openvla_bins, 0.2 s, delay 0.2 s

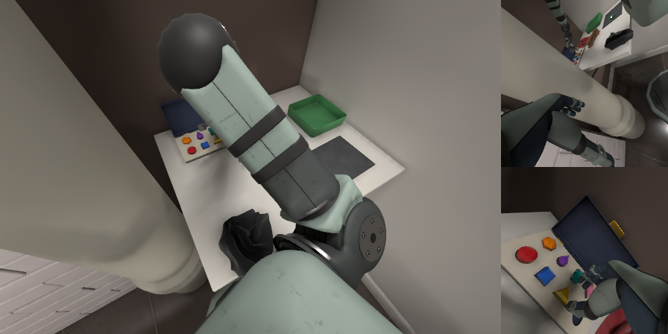R -122 -131 694, -1 59 81, -50 -70 51, 32, tips 12 17 105, 20 61 106, 5 61 106, -8 34 55. L -385 353 223, 0 58 82, -16 81 -57, 81, tips 13 10 103, 18 -89 104, 3 -90 105, -11 -90 102. Base. Head -46 54. Camera 552, 0 -58 -81

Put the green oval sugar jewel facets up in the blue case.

151 129 113 128 120 117 166 128 126 128 128 129 128 128 130 128 128 128 128 128 128 128 128 128 128 255 128 128 128 128 128 128 128 128 128 128 128 128 128 128 128 128 128
